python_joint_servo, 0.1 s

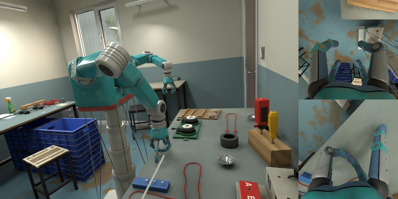R joints 88 56 -125 109 -100 41 -105, 384 -289 19, 0 -2 -100, 100 -3 0, 0, tips 0 -6 111, 83 0 119, 0 6 111, -79 0 120. L joints 39 95 -52 130 -94 74 -2, 311 401 151, -1 0 -100, 65 -76 -1, 64, tips 0 39 123, 39 0 123, 0 -38 123, -39 0 123. Torso joints 514. Base. Camera 606 -1033 453, -31 93 -23, 95 28 -13
right.servo_j([1.538, 0.969, -2.178, 1.909, -1.743, 0.718, -1.840])
right.gripper.move(0.000)
right.move_thumb(0.000, -0.006, 0.111)
right.move_index(0.083, 0.000, 0.119)
right.move_middle(0.000, 0.006, 0.111)
right.move_ring(-0.079, 0.000, 0.120)
left.servo_j([0.677, 1.657, -0.906, 2.273, -1.634, 1.289, -0.033])
left.gripper.move(0.064)
left.move_thumb(0.000, 0.039, 0.123)
left.move_index(0.039, 0.000, 0.123)
left.move_middle(0.000, -0.038, 0.123)
left.move_ring(-0.039, 0.000, 0.123)
torso.move(0.514)
base.move(0.000, 0.000, 0.000)

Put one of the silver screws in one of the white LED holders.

right.servo_j([1.544, 1.039, -2.171, 1.940, -1.729, 0.737, -1.701])
right.move_thumb(0.000, -0.003, 0.108)
right.move_index(0.086, 0.000, 0.116)
right.move_middle(0.000, 0.001, 0.107)
left.servo_j([0.678, 1.656, -0.906, 2.273, -1.635, 1.290, -0.032])
left.move_thumb(0.000, 0.038, 0.123)
left.move_ring(-0.040, 0.000, 0.123)
